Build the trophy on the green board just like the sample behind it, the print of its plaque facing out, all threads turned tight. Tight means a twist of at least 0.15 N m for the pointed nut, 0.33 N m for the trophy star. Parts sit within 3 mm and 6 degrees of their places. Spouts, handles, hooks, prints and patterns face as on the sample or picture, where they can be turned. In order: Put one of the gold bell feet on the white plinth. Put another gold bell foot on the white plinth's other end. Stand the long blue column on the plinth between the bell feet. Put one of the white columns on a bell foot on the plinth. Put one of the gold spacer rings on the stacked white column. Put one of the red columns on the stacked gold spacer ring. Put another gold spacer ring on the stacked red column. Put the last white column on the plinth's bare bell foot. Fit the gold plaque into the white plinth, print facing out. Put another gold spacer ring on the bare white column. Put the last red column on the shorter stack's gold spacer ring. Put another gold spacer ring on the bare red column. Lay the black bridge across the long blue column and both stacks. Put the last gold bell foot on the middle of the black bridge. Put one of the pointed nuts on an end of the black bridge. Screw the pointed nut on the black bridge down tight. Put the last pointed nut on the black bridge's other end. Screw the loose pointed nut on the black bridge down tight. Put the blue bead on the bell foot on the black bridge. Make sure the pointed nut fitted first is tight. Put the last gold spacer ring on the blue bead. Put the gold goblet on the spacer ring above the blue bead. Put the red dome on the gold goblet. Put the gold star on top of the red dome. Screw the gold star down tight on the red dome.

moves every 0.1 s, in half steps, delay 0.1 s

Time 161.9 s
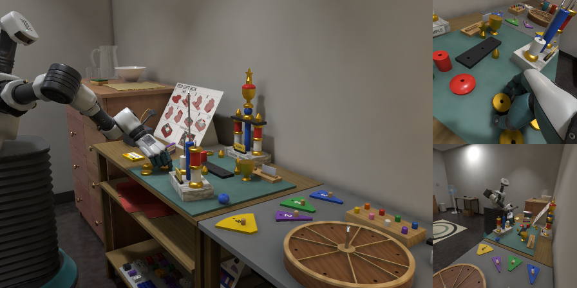C516 R455621594527592527571500430032t515512625i515576626m506544574r490541566l478539560e388537537

Rt500505500i500501500
Rt500505500
Rt500505500
Rt500505500
Rt499505500
Rt499505500
Rt499505500
Rt499506500
Rt499506499
Rt499507499
Rt499507499
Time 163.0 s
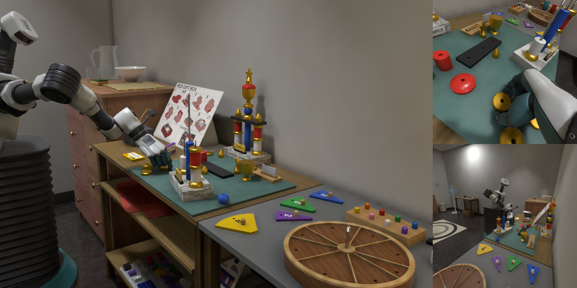C516 R455621594526593528571501430026t516519625i515577626m506544574r490541566l478539560e388537537

hold
R499494499t500504500
R501470496500504500500
R504440490500508500500t500501500
R512410478500518500500t500504499i501493499m500500499r500500499l501500499
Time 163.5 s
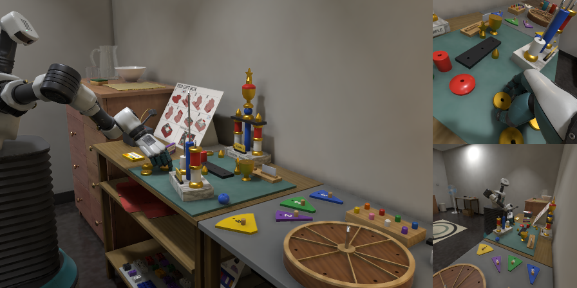C516 R456618594527593527570501429022t515524625i515578626m506544574r490541566l478539560e386537536

R519398463500528500500t500509498i501486498m500500497r500500497l501500497
R528392452499536499500t501515496i502483497
R528394450500538500500m500500497r500500497
R531394449500538500500t501516496i502485497m500500497r500500497l501500498
R531396447500540500500m500500497l501501498
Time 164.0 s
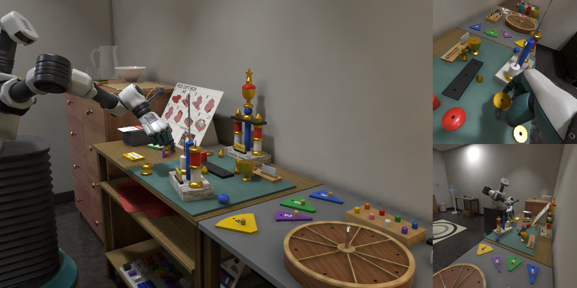C516 R462595583532592520550501413019t515524624i516575625m506544571r490540563l479539557e382525537

R532402445497540500500m500500497r500500497l501501498
R535410442497542500500m500500497l500500498
R539424438500542500500m500500497r500501497l500500498
R540444436500540500500
R535474442500536500500m500500497r500501497l500501498
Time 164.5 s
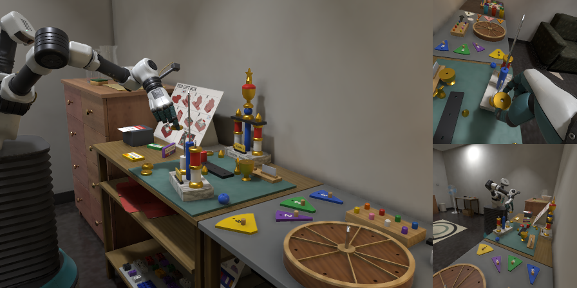C516 R471574569537593508517501402019t515524624i516574625m506544566r490541559l479540553e381510549

R527500457499530499500
R515506475499518499500
R504502490m500501499r500501499l500501499
hold
hold
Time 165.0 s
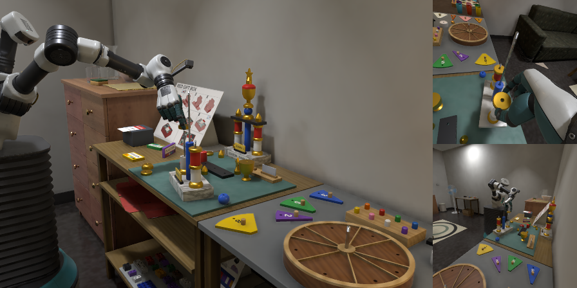C516 R477573561538593501500501400020t515524624i516574625m506545563r490542556l478541551e384510554

hold
hold
R497498500
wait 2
R496504499
R494514500501502499500
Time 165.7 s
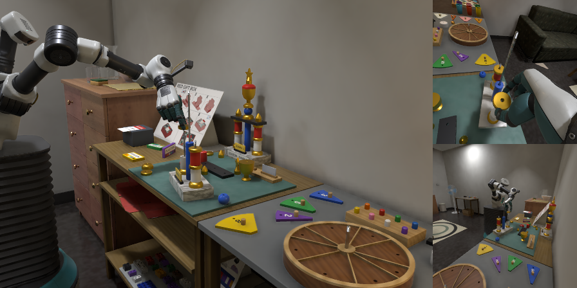C516 R477574561538593501501501400020t515524624i516574625m506545563r490542556l478542551e384510554

R496524502
R497530500
R497546500
R497564500
R497574500
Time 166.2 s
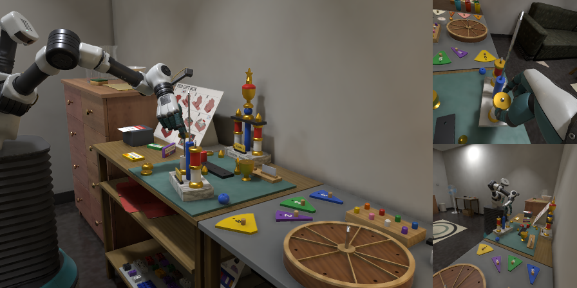C516 R477584561538592501500501400020t515524624i516574625m506545563r490542556l478542551e387514553

R497572500
R496554499
R496534499t502516496i501485497r499501499
R496514499
R496504502
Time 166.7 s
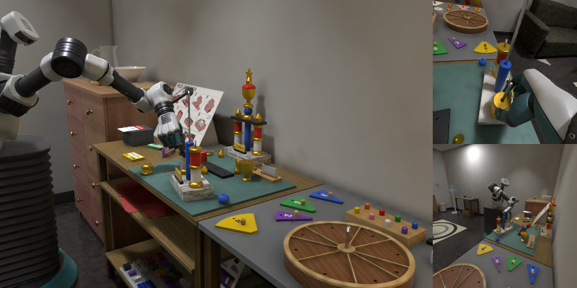C516 R477597561538592501500501400020t516524624i515574625m506545563r490543556l478542551e390519553

hold
hold
hold
R497496500t501508499i501492499
R497498500t499500500i500499500
R497496500t500498500i500502500
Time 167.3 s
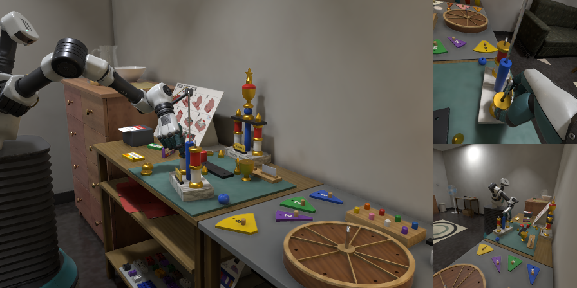C516 R477597561538592501500501400021t516523625i515575625m506545563r489543556l478542551e390519553

R494490500500498500500t500496500i500504500
R478478506501488501500t500490500i500508500m500499503r500499502l500499501
R461466515501478501500t499490500m500499507r501497503l500500503
R454464534500468500500t499493500i500502500m500498507r500498506l500499504
R461472551499462501500t499498500m500500506r500499504l501497504
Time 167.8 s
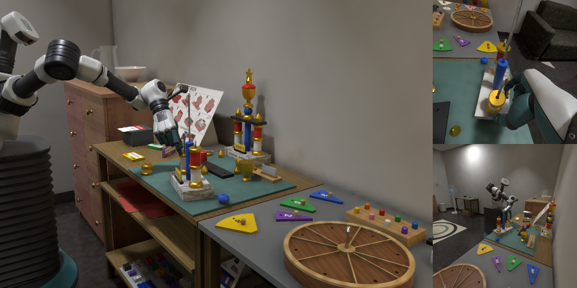C516 R471593564537593506512502401035t516513625i515583625m506543569r490540559l478541554e385521543

R477486566499458501500i500498500m500500505l501498505
R492496570499458501500r500500502
R508504568500460500500r500500502
R519508564500458500500r500500502l500500502
R528512561500460500500r500500502
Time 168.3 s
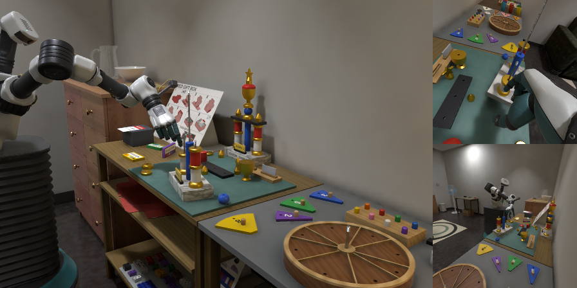C516 R470593581532593517546501411034t515513625i515581625m506543574r490540563l478539559e384519544

R532514563500458500500r500500502
R533516564500458500500r500500502l501500500
R536518564500458500500
R535520562499460499500
R535522562500460497500
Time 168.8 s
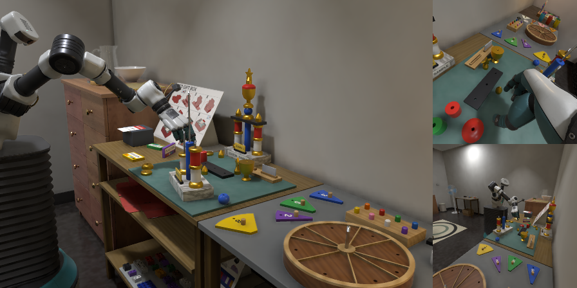C516 R479598597524594526574500432034t515513625i515581625m506543574r490540566l479539559e389516556

R535526562501460499500
R535528562501460499500
R535528562500458500500
R533528561501458499500
R530526553501464499500
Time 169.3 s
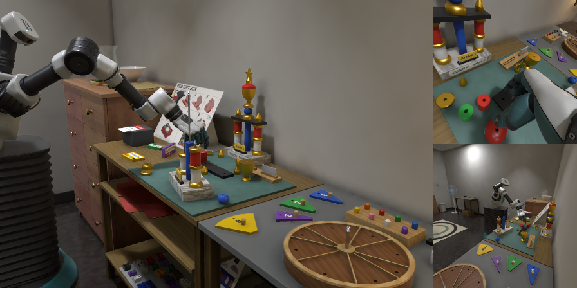C516 R487606612513594533592500462034t515513625i515581625m506543574r490540566l479539559e396519569

R523522543501472499500
R512510525501482499500
hold
hold
hold
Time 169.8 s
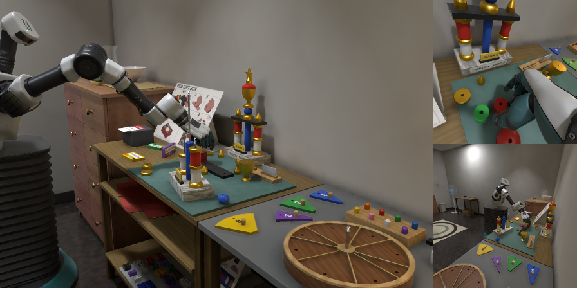C516 R490609618509593535597500475034t515513625i515581625m506543574r490540566l479539559e398523575

R499496501
hold
hold
R496510499499502499500t500505500i500495500
R494524497
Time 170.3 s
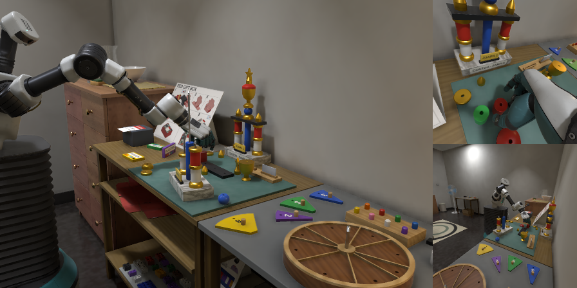C516 R491610618509593535597500474033t515514625i515580625m506543574r490540566l479539559e399523575

R494532497i500495500
R496524499t500504500i500495500
Rt500504500i500495500
Rt500504500i500495500
R496496502t500504500i500495500
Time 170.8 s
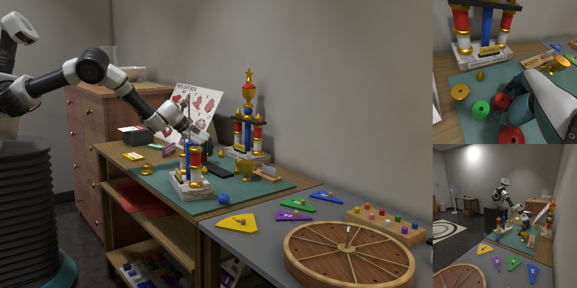C516 R490615618510593534597500474022t515520625i515572625m506543574r490540566l479539559e400526575

Rt500505500i500495500
Rt500505500i500495500
Rt500505500i500495500
Rt500504499i500496499
Rt500510497i501490497m500500498r500500498l500500498
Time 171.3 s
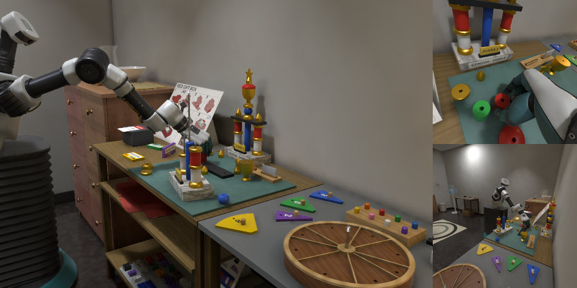C516 R490615618510593534597500474016t515524625i515568626m506543574r490540566l479539559e400526575

Rt501517495i502484495m500500497r500500497
R497480494500502500500t501517495i502484495m500500497l501500497
R495450485500508500500t501518495i503483495m500500497r500500497
R492424465500516500500t501517496m500500497r500500497l501501497
R485416442500528500500m500500497
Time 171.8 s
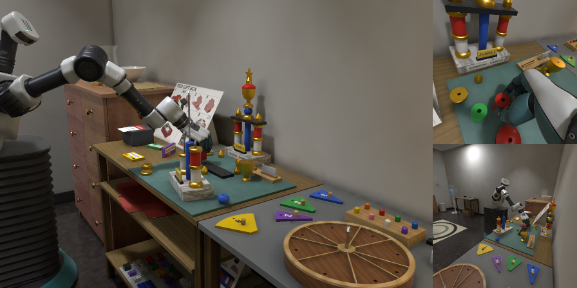C516 R490608615511593534595500469014t516526624i516567625m507544569r490540561l479539556e397522572

R481420427500538500500m500500497r500500497l500500498
R479424423500542500500m500500497l500500498
R479426423499542501500m500500497r500501497l500500498
R480426424499542501500
R481426427497542500500m500501498l500501498
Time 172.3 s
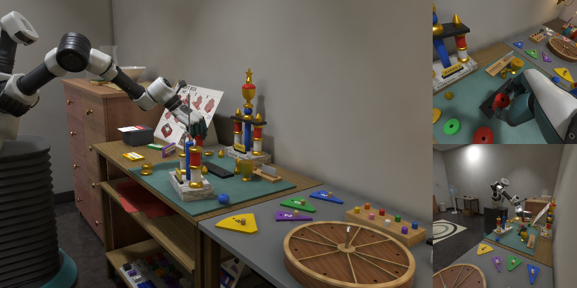C516 R486590597521593529580500440014t516526624i516567625m507544565r490541558l479540553e389514559

R481426427499542499500
R481428427499542499500m500501498r500501499
R479432426500542500500
R478438427499544501500
R479442429499544501500r499501499l500501500
